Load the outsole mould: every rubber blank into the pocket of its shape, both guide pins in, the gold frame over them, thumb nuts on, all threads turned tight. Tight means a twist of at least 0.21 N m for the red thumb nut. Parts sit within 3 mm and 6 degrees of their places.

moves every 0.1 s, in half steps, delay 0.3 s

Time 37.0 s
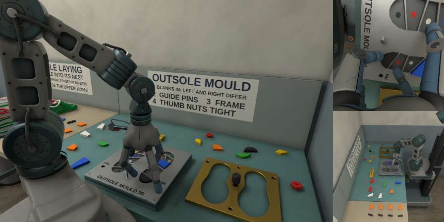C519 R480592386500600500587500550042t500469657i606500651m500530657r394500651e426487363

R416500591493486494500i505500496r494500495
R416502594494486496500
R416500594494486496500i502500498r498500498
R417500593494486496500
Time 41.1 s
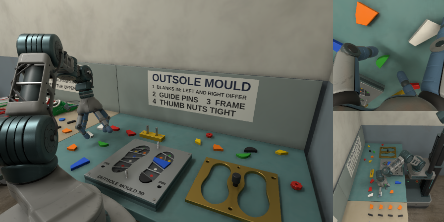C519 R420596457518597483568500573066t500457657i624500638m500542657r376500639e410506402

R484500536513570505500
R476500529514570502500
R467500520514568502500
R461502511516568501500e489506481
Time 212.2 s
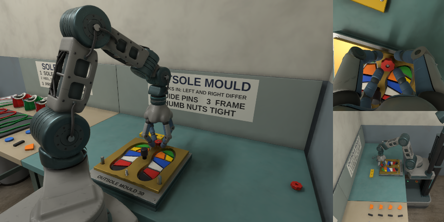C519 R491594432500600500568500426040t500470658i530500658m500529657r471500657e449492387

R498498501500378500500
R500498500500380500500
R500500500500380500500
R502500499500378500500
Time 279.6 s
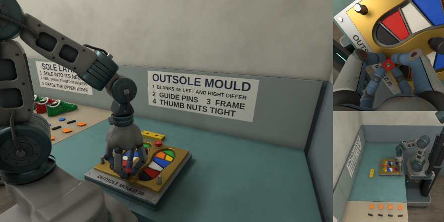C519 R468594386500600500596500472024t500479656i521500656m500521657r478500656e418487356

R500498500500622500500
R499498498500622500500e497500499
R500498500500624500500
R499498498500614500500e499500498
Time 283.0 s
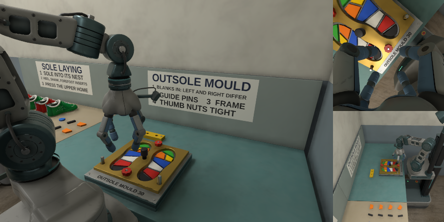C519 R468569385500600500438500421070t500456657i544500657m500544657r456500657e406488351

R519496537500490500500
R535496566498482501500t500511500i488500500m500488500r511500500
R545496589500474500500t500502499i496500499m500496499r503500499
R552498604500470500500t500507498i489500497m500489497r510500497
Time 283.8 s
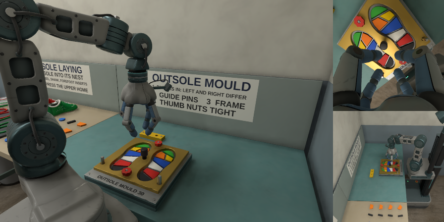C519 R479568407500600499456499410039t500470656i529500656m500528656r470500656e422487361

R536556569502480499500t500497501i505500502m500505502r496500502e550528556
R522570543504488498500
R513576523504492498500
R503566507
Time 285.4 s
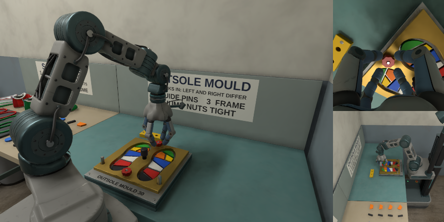C519 R491592431500600500447500415041t500470657i530500657m500530657r470500657e445495385

Rt500505496i493500496m500491495r509500495
Rt500511493i484500491m500483490r517500490
Rt500514493i480500489m500479489r521500488
Rt500513494i481500490m500480490r520500489
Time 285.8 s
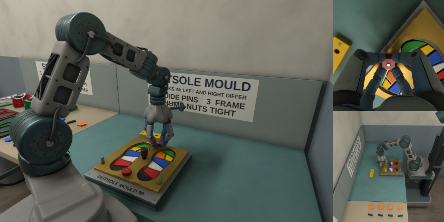C519 R491594432500600500446500416027t500477658i523500657m500523658r477500658e446495386

Rm500481490
R500500500500506500500
R500500500500514500500
R502500499500514500500e497508497
hold
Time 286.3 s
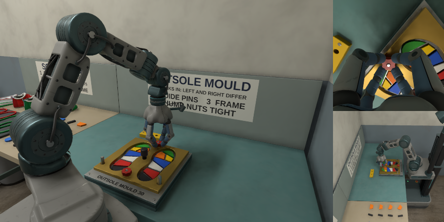C519 R491594432500600500446500416024t500479656i522500656m500521656r479500657e446495386

hold
hold
Rt500509496i486500494m500485493r515500493
Rt500503499i495500498m500495498r505500498
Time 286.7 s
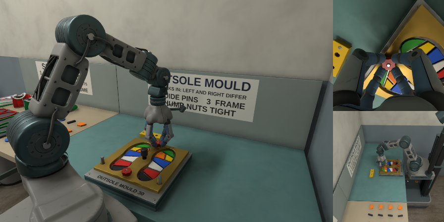C519 R491594432500600500440500420024t500479656i522500656m500521656r479500657e446496386

R500500500500500500500t500499500i501500500m500501500r499500500
R500500500500492500500t500497500i503500500m500503500r497500500
R500500500500468500500t500496500i504500500m500504500r496500500
R500500500500446500500
R500500500500430500500t500498500m500503500r497500500
R500500500500422500500t500498500i502500500m500503500r497500500
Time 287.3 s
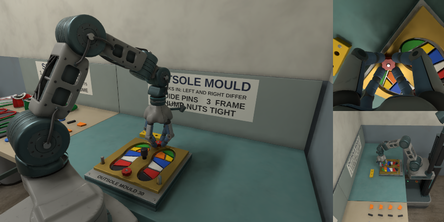C519 R491594431500600500445500416029t500476656i524500656m500524657r476500657e446496386

R500500500500432500500t500498500i502500500r497500500
R502500499500448500500t500498501i502500501
R500500500500470500500t500498501i502500501m500501501
hold
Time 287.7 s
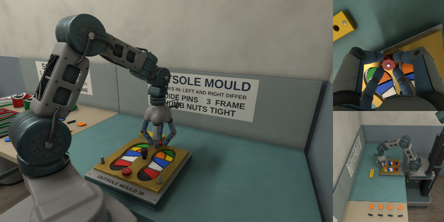C519 R491594431500600500494500400036t500473656i527500657m500528657r472500657e446496386

hold
hold
Rt500506500i494500500m500494500r505500500
Rt500512500i489500500m500488500r511500500
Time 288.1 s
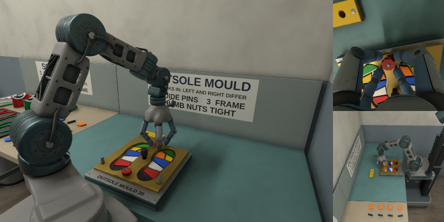C519 R491594432500600500512500401039t500471657i529500657m500529658r471500657e446496386

Rt500506500i494500500m500494499r506500500
Rt500504498i493500497m500492497r507500498
Rt500508495i486500493m500485492r513500493
Rt500514492i478500488m500477488r521500489
Rr520500489
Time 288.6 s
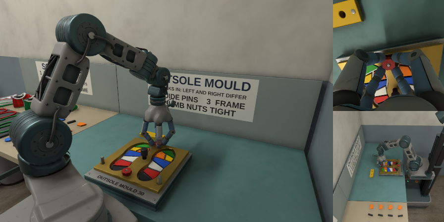C519 R491594432500600500512500401027t500477658i523500658m500523658r477500658e446496386

hold
hold
Rt500512494
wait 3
R500498500500508500500
R500498500500516500500
R500498500500522500500
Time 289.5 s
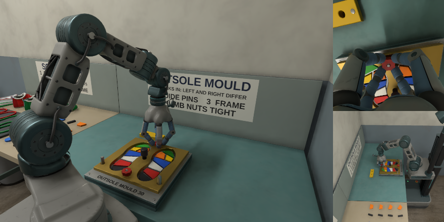C519 R491595432500600500512500401024t500479656i522500657m500521657r479500656e446496386

R500498500500522500500
R500498500500516500500
Re497506497
hold
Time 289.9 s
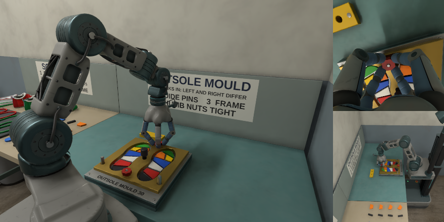C519 R491595432500600499501499400024t500478656i522500657m500522657r478500657e446496386

hold
R502498499503516501500
R500498500502526499500
R500498500500522500500
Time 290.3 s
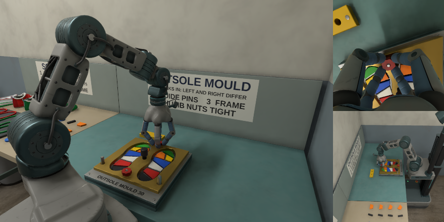C519 R491595432500600499498499400024t500478656i522500657m500522657r478500657e446497386

hold
hold
Rt500509496i484500492m500484492r515500492
Rt500503499i495500498m500494498r505500498
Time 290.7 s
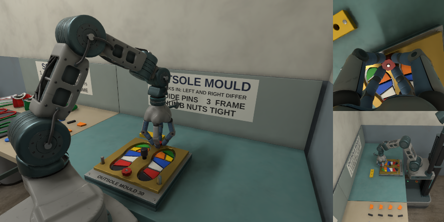C519 R491594432500600500489500401025t500478656i522500657m500522657r478500657e446496386

Rt500499500i501500500m500501500r499500500
Rt500497500i503500500m500503500r497500500
Rt500495500i505500500m500505500r496500500
Rt500492500i508500500m500508499r493500500
Rt500494500
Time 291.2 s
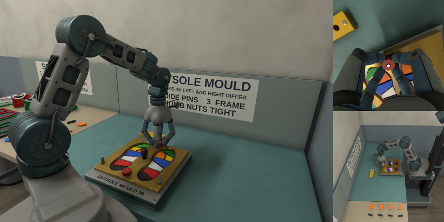C519 R491594432500600500488500401029t500476657i524500657m500524658r476500657e446496386

Ri504500500m500504500
hold
R500494500
R500488500t500500501
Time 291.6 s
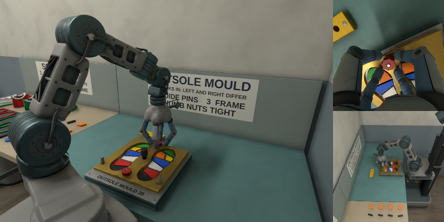C519 R491594432500600500486500401043t500469657i531500657m500531657r470500657e446496386

R502482499
R502476499t500493500i507500500m500507500r493500500
R500464500t500487500i513500500m500513500r487500500
R500450500
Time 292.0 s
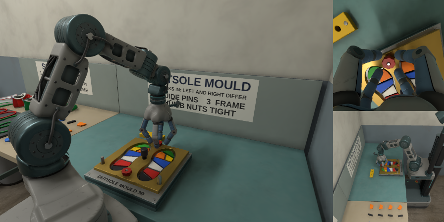C519 R491593432500600500486500401045t500468657i531500657m500532658r469500657e445496385

R500430500
R500414500
R500422500
R500446500
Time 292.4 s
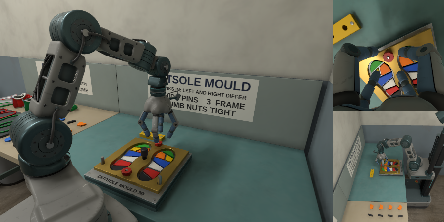C519 R491584431500600500486500401068t500456658i543500657m500543658r457500657e444494384

R500472500
hold
hold
hold
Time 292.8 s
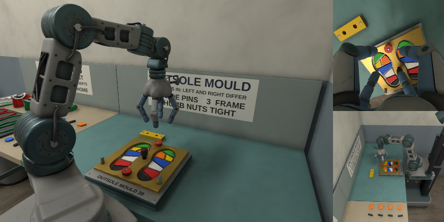C519 R491569431500600500486500401070t500455658i544500657m500545658r456500657e441492381

hold
hold
hold
hold
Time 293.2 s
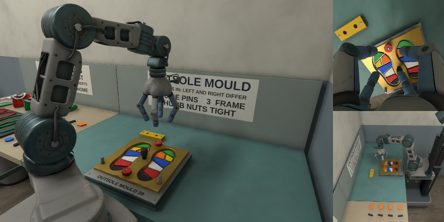C519 R491569431500600500486500401070t500455658i544500657m500545658r456500657e441492381

hold
hold
hold
hold
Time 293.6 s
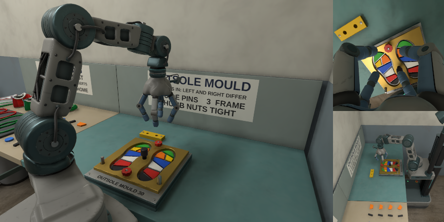C519 R491569431500600500486500401070t500455658i544500657m500545658r456500657e441492381

done
